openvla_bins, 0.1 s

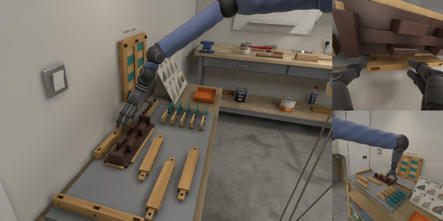R -201 55 1107, -43 88 23, -16 17 -97, 116, tips 0 -74 175, 15 65 178, -15 65 178. Base. Camera 637, 4 -88 -46

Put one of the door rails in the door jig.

127 128 128 128 131 130 193 128 125 128 128 131 128 128 131 128 128 128 128
